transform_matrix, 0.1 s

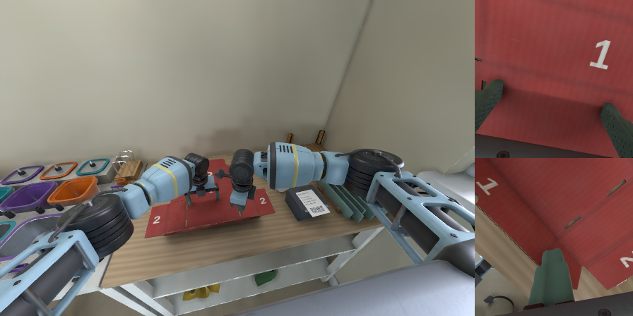R 444 -98 950, 1 0 -100, 90 -44 1, 0. L 566 44 875, 0 0 -100, 2 -100 0, 109. Base. Camera 101 -16 1450, 78 -15 -61, -19 -98 0
right matrix: 0.438 0.899 0.010 0.444 0.899 -0.438 0.002 -0.098 0.007 0.008 -1.000 0.950; gripper: 0.000
left matrix: 1.000 0.016 0.001 0.566 0.016 -1.000 0.000 0.044 0.001 0.000 -1.000 0.875; gripper: 0.109
base: 0.000 0.000 0.000

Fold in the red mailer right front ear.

right matrix: 0.656 0.755 0.002 0.426 0.755 -0.656 0.000 -0.115 0.002 0.001 -1.000 0.953
left matrix: 1.000 0.008 -0.005 0.565 0.008 -1.000 0.007 0.045 -0.005 -0.007 -1.000 0.856; gripper: 0.110
